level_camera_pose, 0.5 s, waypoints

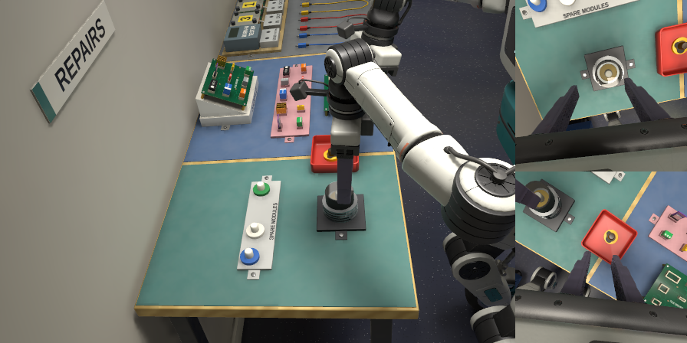R 118 645 887, -27 96 -9, -30 0 95, 38. L 65 657 688, -6 100 1, 19 0 98, 84. Camera 773, -11 66 75, 99 16 0
R529661472473596491470500595038 L516664422494600501519500598084

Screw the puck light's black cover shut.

R529661472473596492470500595038 L528653402474597504528503596084
